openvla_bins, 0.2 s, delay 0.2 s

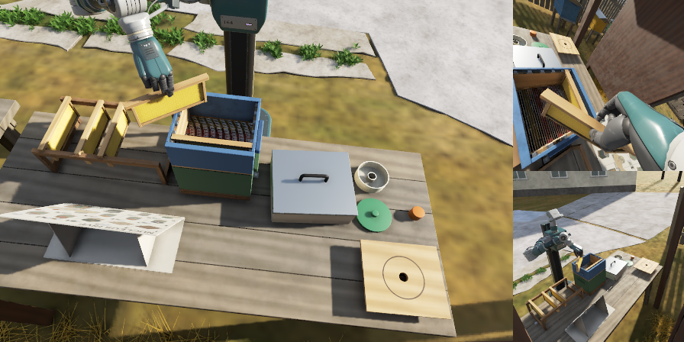R -239 -217 830, -5 49 87, 50 76 -41, 6, tips 15 32 124, 16 61 125, 6 45 63, -10 42 56, -22 42 51. Base. Camera 1052, 5 -49 -87

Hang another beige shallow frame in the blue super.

149 135 126 126 141 152 0 128 128 128 128 128 128 128 128 128 128 128 128 128 128 128 128 128 128
